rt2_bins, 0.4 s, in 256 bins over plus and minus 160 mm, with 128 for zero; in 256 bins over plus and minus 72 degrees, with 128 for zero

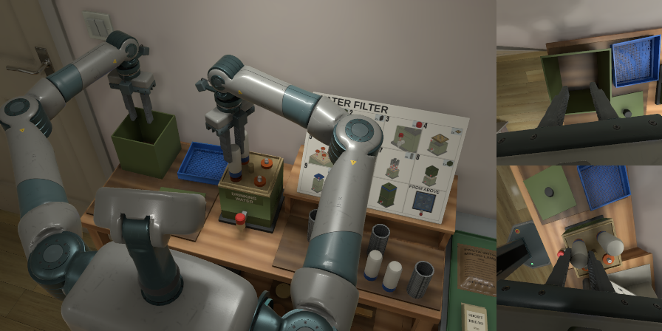R 582 103 259, 0 0 -100, 92 -39 0, 35. L 697 468 198, 0 0 -100, 6 -100 0, 46. Base. Camera -257 -295 1175, 64 27 -72, 35 -94 -4

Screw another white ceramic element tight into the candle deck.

0 128 128 127 128 128 128 254 128 128 128 128 128 128 164 128 128 128
